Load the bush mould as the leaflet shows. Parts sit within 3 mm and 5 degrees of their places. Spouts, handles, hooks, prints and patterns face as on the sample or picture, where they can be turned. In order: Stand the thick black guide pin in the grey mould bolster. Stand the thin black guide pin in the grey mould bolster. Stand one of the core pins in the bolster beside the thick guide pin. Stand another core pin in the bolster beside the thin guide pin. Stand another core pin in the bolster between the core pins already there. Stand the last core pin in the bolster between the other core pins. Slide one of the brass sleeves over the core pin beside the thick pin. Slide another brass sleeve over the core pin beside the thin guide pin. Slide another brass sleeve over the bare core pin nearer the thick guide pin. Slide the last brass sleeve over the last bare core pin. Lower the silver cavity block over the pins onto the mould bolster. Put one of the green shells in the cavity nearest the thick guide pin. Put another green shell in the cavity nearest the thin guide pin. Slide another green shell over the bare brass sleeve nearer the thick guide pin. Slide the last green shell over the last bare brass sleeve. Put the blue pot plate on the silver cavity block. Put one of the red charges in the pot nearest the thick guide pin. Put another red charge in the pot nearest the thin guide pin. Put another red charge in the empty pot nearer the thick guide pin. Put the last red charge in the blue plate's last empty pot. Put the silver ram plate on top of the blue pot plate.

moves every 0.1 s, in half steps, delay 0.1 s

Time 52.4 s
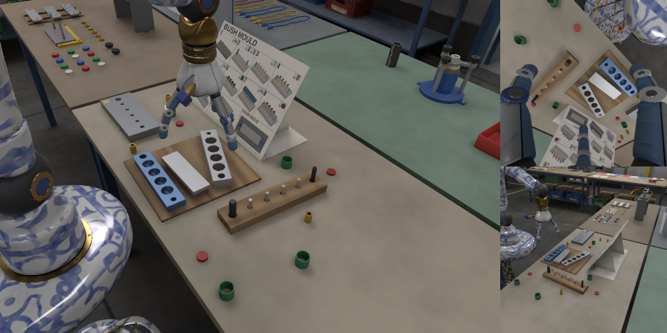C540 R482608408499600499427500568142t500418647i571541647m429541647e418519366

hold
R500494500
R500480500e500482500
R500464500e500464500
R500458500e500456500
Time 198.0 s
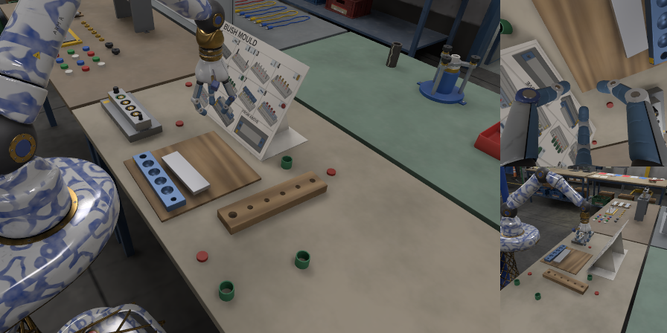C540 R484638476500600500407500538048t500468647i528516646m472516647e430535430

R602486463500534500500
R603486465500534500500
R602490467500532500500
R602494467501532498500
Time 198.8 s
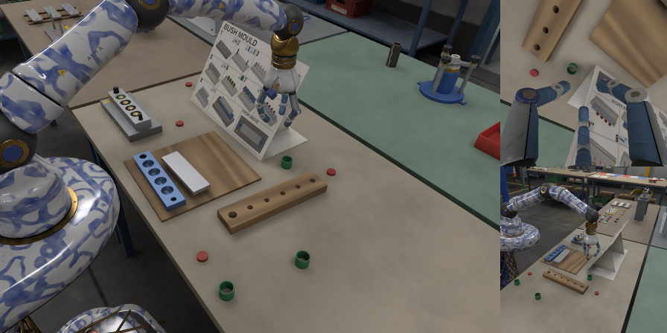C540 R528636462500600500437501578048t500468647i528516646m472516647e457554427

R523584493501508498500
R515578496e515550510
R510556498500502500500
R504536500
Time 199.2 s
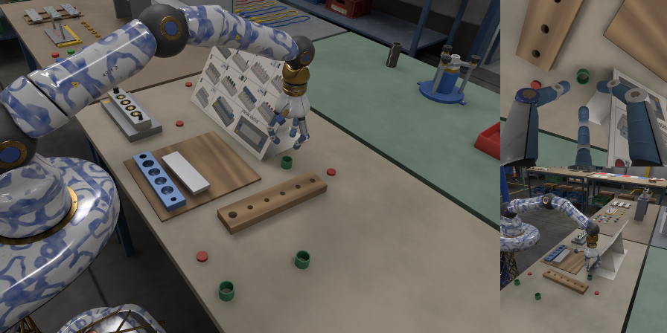C540 R534654460500600500443500582048t500468647i528516646m472516647e463567427

R503518499
hold
hold
hold
R498510499
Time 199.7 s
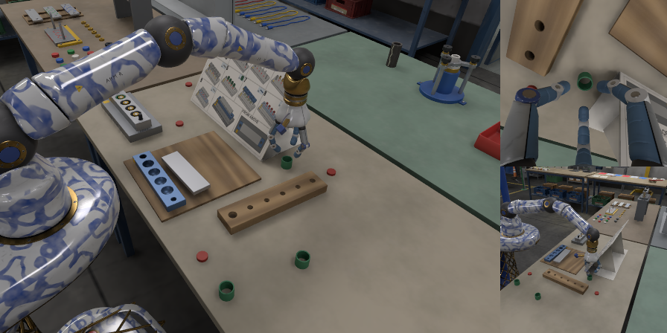C540 R535659460500600499444501583048t500468647i528516646m472516647e465571427

R498522499502502501500
R498532499
R498540499
R498534499
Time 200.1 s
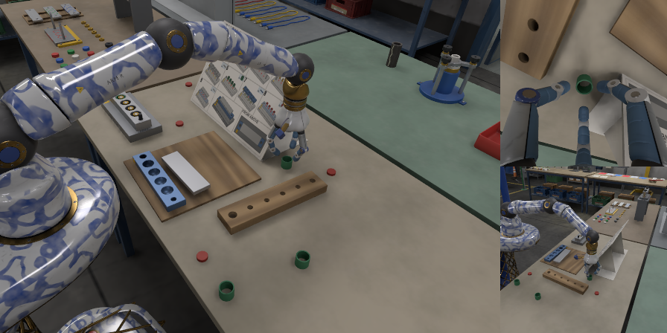C540 R535662460500600500444500583048t500468647i528516646m472516647e465573427

R500524500
R501512498
hold
hold
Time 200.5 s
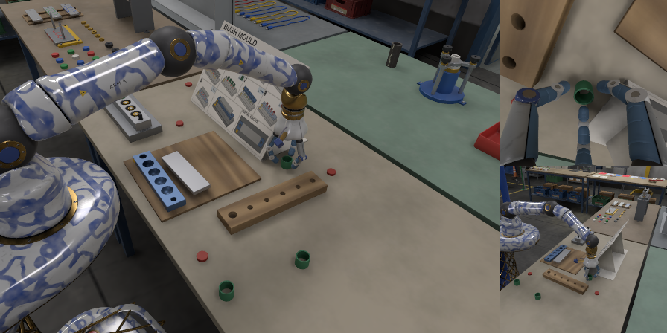C540 R535669459500600500444500583048t500468647i528516646m472516647e466576427

hold
Rt500503500i498499500m503498500
Rt500505500i496498500m505497500
Rt500505500i496498500
Rt500505500i496498500m505497500
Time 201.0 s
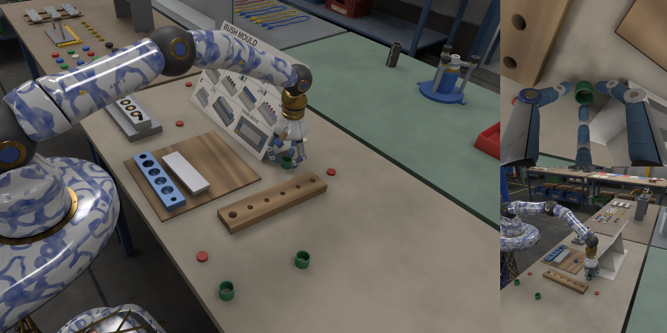C540 R535669459500600500444500583041t500472647i525514646m476514647e466576427

Rt500505500i496498500m505497500
Rt500505500i496498500m505497500
Rt500505500i496498500m505497500
Rt500505500i496498500m505497500
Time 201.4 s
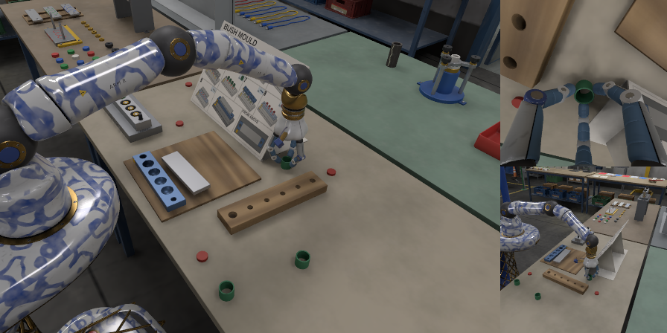C540 R535669459500600500444500583030t500478647i521512647m481511647e466576427

Rt500502499i497498499m504498498
Rt500506497i492495496m509495495
Rt500510495i486492493m513492492
Rm514492493
R500498500
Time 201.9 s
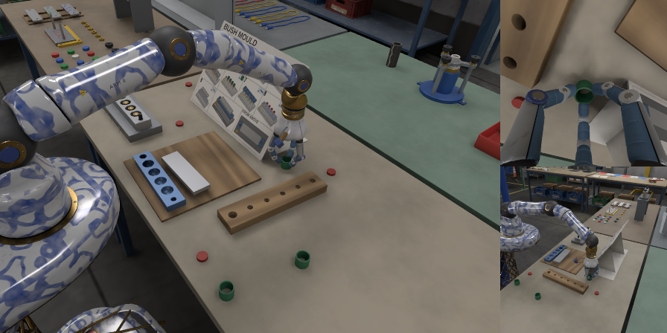C540 R535669459500600500444500583027t500479646i520511647m482510647e466576427

R500486500
R500468500
R496446500
R494428499500502500500
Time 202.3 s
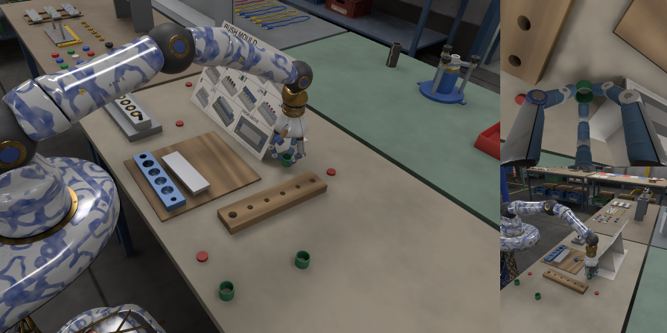C540 R535667459500600500444500583026t500479646i520511646m483510646e466574427

R487410500
R477404502500504500500
R457414506500510500500e452428508
R436432509499514502500
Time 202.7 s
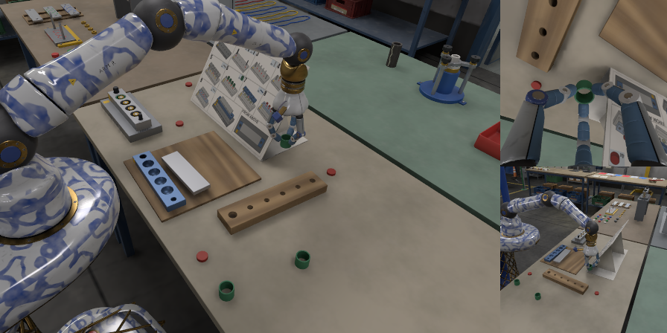C540 R532647460501600501446500584026t500479646i520511646m483510646e461560427

R414460512499518502500
R400486514499522502500
R395502516499522502500
R393510520499522502500
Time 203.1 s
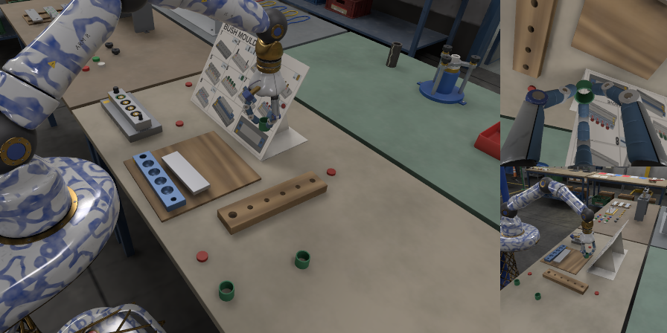C540 R514637462501600501458499591026t500479646i520511646m483510646e445544429

R395510520499522502500e425468513
R396510523499522502500
R398512528499522502500
R398512531499522502500
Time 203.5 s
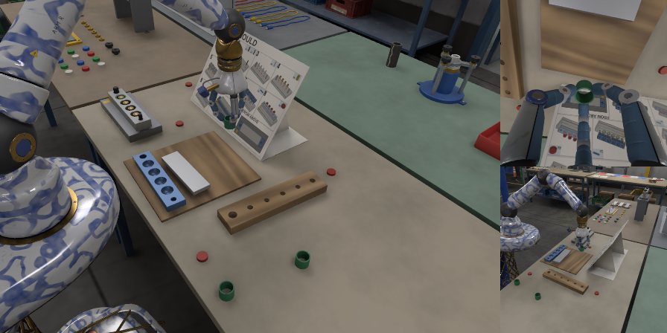C540 R493639466501600501472499596026t500479646i520511646m483510646e429536431

R399510536499520502500i486494494m513493494
R399510538499520502500
R403510540499516502500e437500512
R406510543500512500500
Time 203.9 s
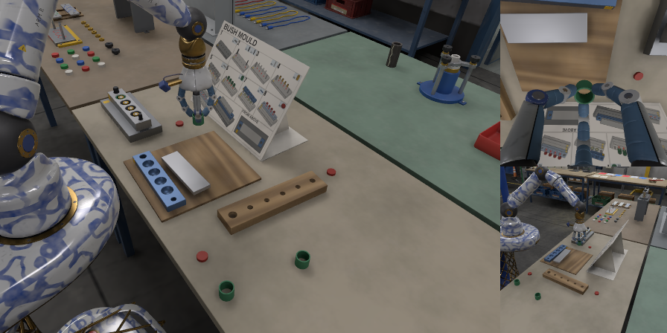C540 R468642474501600500490500600026t500480646i520511646m482510646e415533433

R404510547500508500500
R407510551501504503500
R408510553
R410510554e451520514
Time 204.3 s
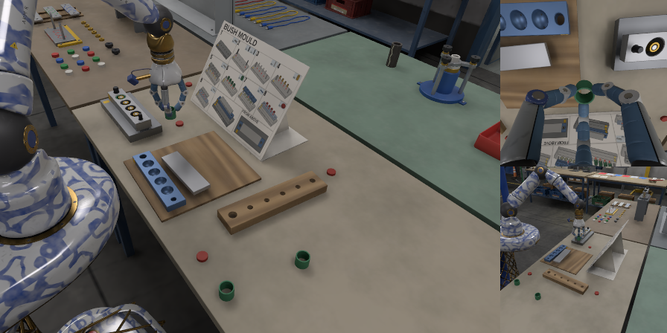C540 R450644484501600500497500600026t500480646i520511646m482510646e403534435

R409510556
R413512556
R425514550
R440516542
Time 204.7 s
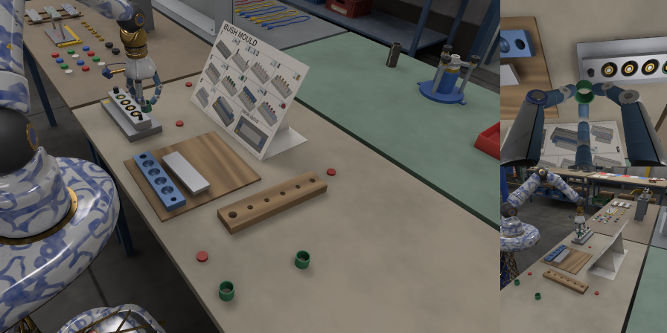C540 R427647497501600500497500600026t500480646i520511646m482510646e392540439

R460520527
R478520514
R493512505
hold
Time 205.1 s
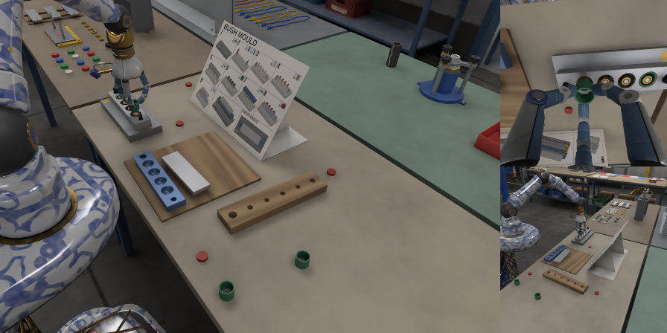C540 R418651504501600500497500600026t500480646i520511646m482510646e388545442

hold
hold
R503508499
R504518500
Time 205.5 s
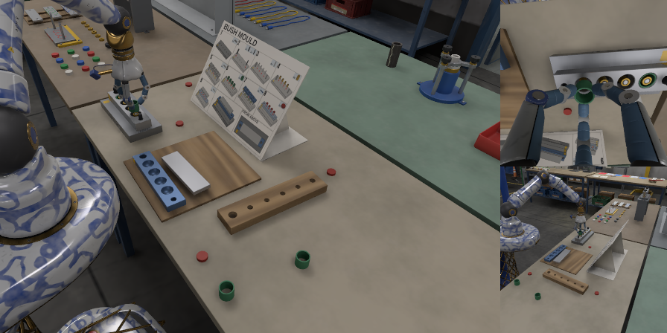C540 R417652504500600500497500600026t500480646i520511646m482510646e388545442

R504522500i486493493
R502520501
R500518500e494514508
R500516500
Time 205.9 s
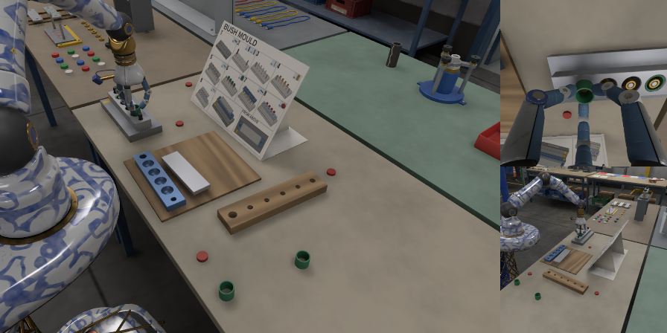C540 R418656504500600500497500600026t500480646i520511646m482510646e389547443

R500510500
hold
hold
hold
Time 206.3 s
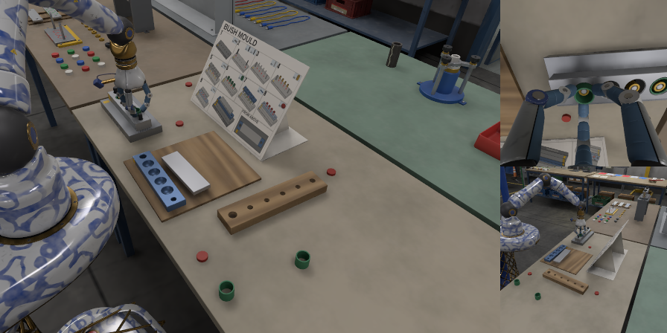C540 R418659504500600500497500600026t500480646i519511646m482510646e388549444

Rt500505498i493496497m507497497
R500496500t500501500i499500500m501500500
Rt500499500i501500500m499500500
R501494498t500498500i501501500m499500500
R501482498t500498500i501501500m498501500
R503470495t500497500i502501500
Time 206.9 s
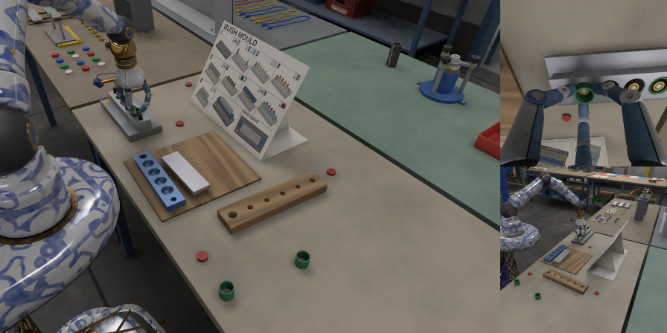C540 R418658504500600500497500600030t500478647i521512647m481511647e388548444

R515468483t500492500i507504500m492505500
R531472468t500492500i506503500
R550482446
R564494431
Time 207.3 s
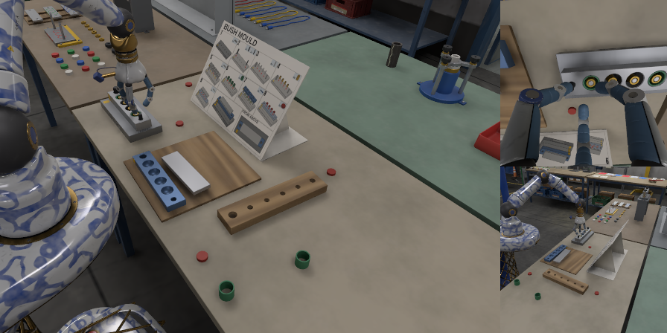C540 R420653502500600501497499600040t500472647i525515647m476513647e390543441

R572500424e532470480
R574502420
R575502418
R575504418
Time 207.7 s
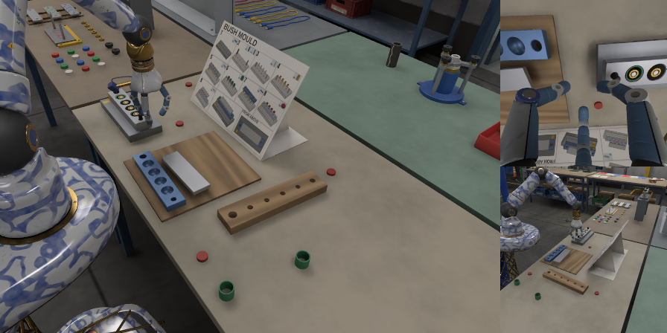C540 R437651484500600501497499600048t500468647i528516647m472516647e398535436

R575504418
R575504418e544486483
R575504418
R577504419
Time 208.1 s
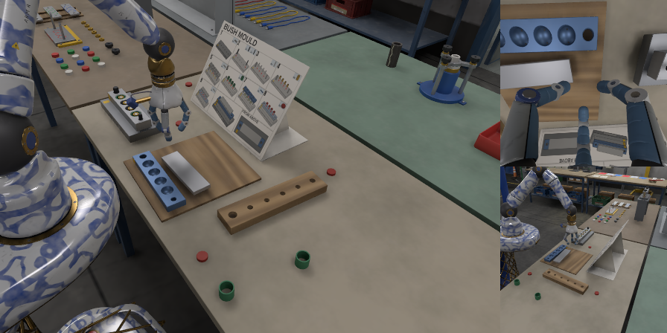C540 R451652468500600501497499600048t500468647i528516647m472516647e409530431

R576502421
R574504420
R573504417
R575504418499500497500e551502482
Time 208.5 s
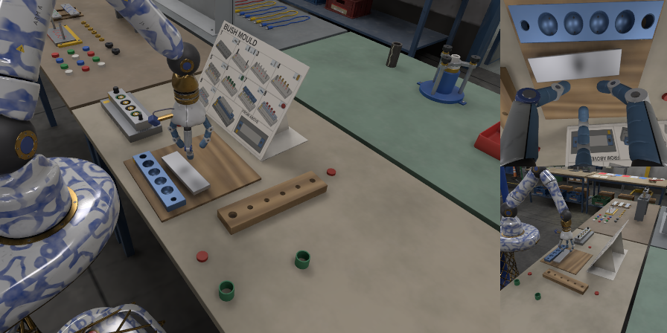C540 R470653448499600501496499600048t500468647i528516647m472516647e422528426

R575504418
R574504420498502499500
R575504418
R575504418498500499500
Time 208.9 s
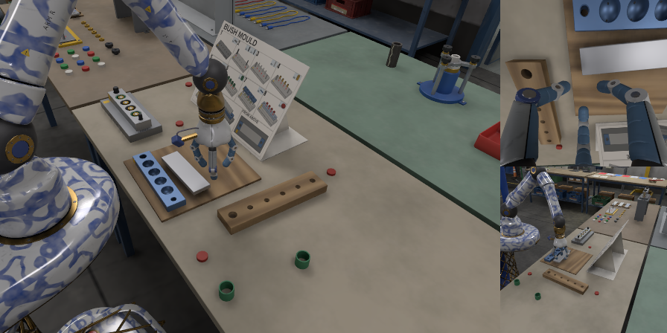C540 R484654432500600501497499600048t500468647i528516647m472516647e435529420

R572502419e554516475
R574502420e552518474
R575504418e556522471
R575504418
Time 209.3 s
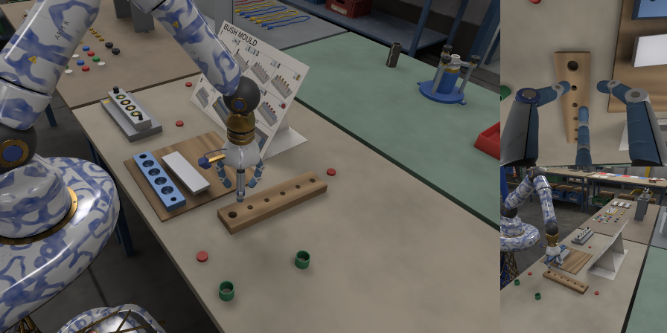C540 R503655411500600500497500600048t500468647i528516647m472516647e448532414

R575504418
R572504419
R572502419
R571502421e549536463
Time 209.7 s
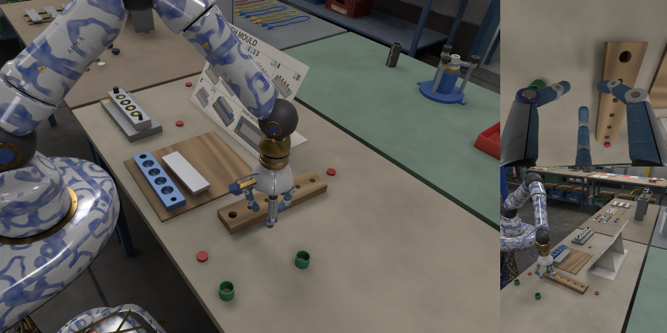C540 R519656393499600501497499600048t500468647i528516647m472516647e461538405

R565504429
R555508440
R538512458
R520514476
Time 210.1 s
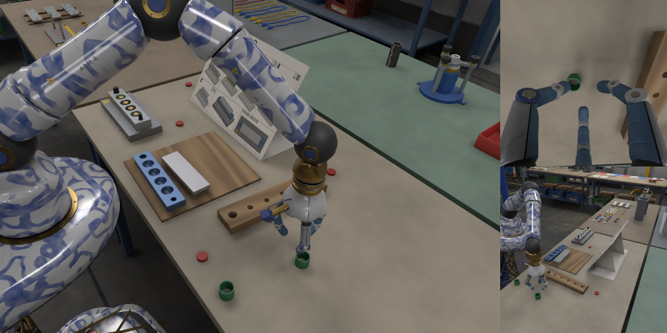C540 R533657377499600501497499600048t500468647i528516647m472516647e471547397

R509510491
hold
hold
hold
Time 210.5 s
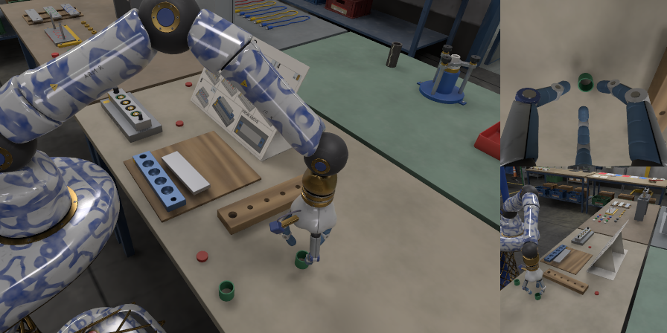C540 R537659374500600501497499600048t500468647i528516647m472516647e473550395

R497508501498500499500
R497520501
R499530502
R499536502
